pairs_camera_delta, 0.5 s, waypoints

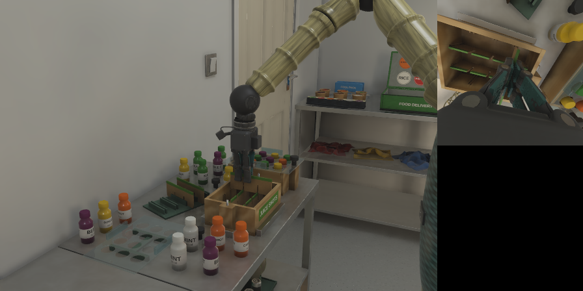R 76 91 1279, 1 95 30, 47 -27 84, 2. Base. Camera 1399, -1 -95 -30

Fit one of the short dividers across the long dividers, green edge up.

position x=+0 y=+7 z=+2 grip=-2 | base forward=+0 left=+0 turn_left=+0.0
